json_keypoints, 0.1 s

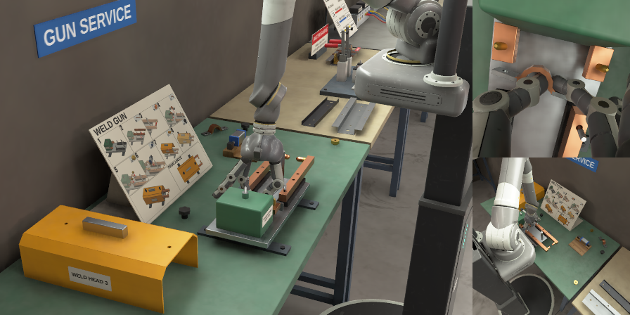R 342 340 75, -4 25 -97, 96 26 2, 0, tips 0 -14 175, 30 107 171, 0 9 177, -30 96 176. Base. Camera -301 1595 851, 45 -79 -42, -87 -49 0
{"arm": {"points": [346.8, 310.3, 191.2, 332.0, 337.6, 74.9, 351.3, 342.8, 75.4], "thumb": [0.0, -14.2, 175.0], "index": [30.3, 106.7, 171.2], "middle": [0.0, 9.0, 177.5], "ring": [-30.3, 95.8, 175.7]}, "base": [0.0, 0.0, 0.000]}

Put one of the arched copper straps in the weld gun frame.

{"arm": {"points": [346.7, 309.1, 205.5, 331.7, 336.4, 89.2, 351.0, 341.6, 89.7], "thumb": [0.0, 0.7, 167.8], "index": [30.3, 108.4, 170.7], "middle": [0.0, -14.4, 164.6], "ring": [-30.3, 94.6, 176.4]}}
